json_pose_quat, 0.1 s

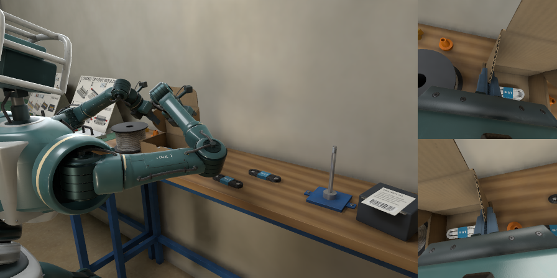R 552 -100 142, 69 4 -72, 6 -100 0, 2. L 550 100 140, 69 -3 -73, -5 -100 0, 2. Base. Camera -247 -851 463, 73 61 -32, 64 -77 -3
{"right": {"position": [0.552, -0.100, 0.142], "rotation": [0.010, -0.928, -0.026, -0.371], "gripper": 0.002}, "left": {"position": [0.550, 0.100, 0.140], "rotation": [0.009, 0.928, -0.023, 0.371], "gripper": 0.002}, "base": [0.000, 0.000, 0.000]}

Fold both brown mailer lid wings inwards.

{"right": {"position": [0.547, -0.094, 0.138], "rotation": [-0.003, -0.916, 0.020, -0.401], "gripper": 0.000}, "left": {"position": [0.546, 0.094, 0.136], "rotation": [-0.003, 0.917, 0.022, 0.398], "gripper": 0.000}}
